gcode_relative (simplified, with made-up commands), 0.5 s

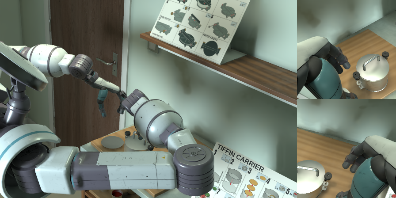R 647 -70 1101, 4 25 -97, 99 -15 1, 58, tips 21 19 153, 34 97 154, 9 99 154. L 624 166 1101, -4 -26 -97, -99 15 0, 60, tips 22 -19 153, 34 -99 155, 9 -99 154. Base. Camera -379 -1217 2075, 58 66 -47, 77 -63 7

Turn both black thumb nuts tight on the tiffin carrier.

T1 G91 G1 X-15.9 Y-9.5 Z18.6 A0.0 B0.0 C0.0 S60.7
T1 M100 (middle) 0.0 -0.9 0.0
T2 G91 G1 X-18.7 Y6.8 Z17.9 A0.0 B0.0 C0.0 S60.9
T2 M100 (index) 0.0 1.0 0.0
